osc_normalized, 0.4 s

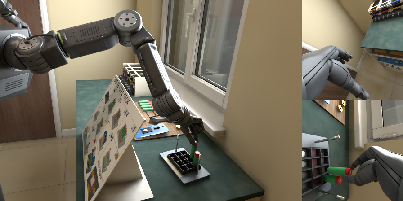R 159 -742 107, -12 -49 -86, 98 -22 -1, 5, tips 12 26 105, 13 52 106, 6 37 55, -9 35 49, -18 34 44. L 446 227 348, 0 0 -100, -100 0 0, 81, tips 13 10 103, 18 -89 104, 3 -90 105, -11 -90 102, -24 -88 86. Base. Camera -478 -746 500, 90 24 -38, 28 -96 6

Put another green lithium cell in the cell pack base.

[0.002, 0.003, -0.113, 0.000, 0.000, 0.000, 1.00, 0.000, 0.000, 0.000, 0.000, 0.000, 0.000, 0.000, 0.000, 0.000, 0.000, 0.000, 0.000, 0.000, 0.000, 0.000, 0.002, -0.001, -0.001, 0.000, 0.000, 0.000, -1.00, 0.000, 0.000, 0.000, 0.000, 0.000, 0.000, 0.000, 0.000, 0.000, 0.000, 0.000, 0.000, 0.000, 0.000, 0.000, 0.000, 0.000, 0.000]
